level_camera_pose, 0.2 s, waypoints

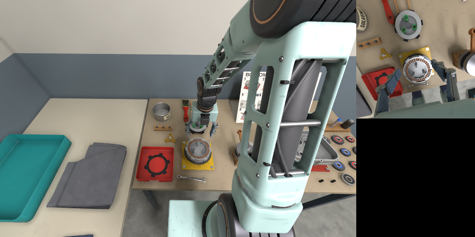R 102 606 408, 0 100 0, 100 0 -2, 98. Base. Camera 753, 0 77 63, 100 0 0
R526651352500600500600500498098 B500500500

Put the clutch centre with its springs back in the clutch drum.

R526653364500600499600500498065
